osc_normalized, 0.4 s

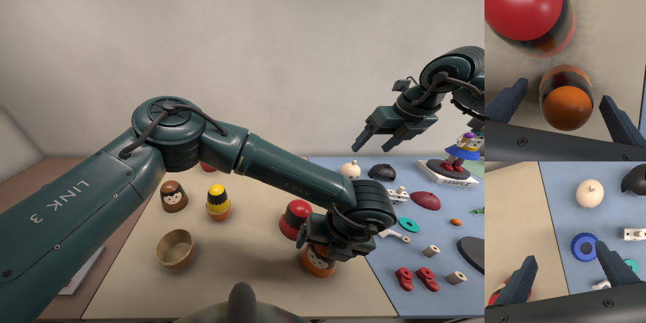R 507 -363 1024, 35 -1 -94, -1 -100 0, 75. L 310 -193 854, 16 -4 -99, -25 -97 0, 94. Base. Head 0 36. Camera 117 0 1257, 81 0 -59, 0 -100 0

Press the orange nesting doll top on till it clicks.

[0.000, 0.000, 0.000, 0.000, 0.000, 0.000, -0.37, -0.010, -0.011, -0.180, 0.000, 0.000, 0.000, -0.71, 0.000, 0.000, 0.000, 0.000, 0.000]
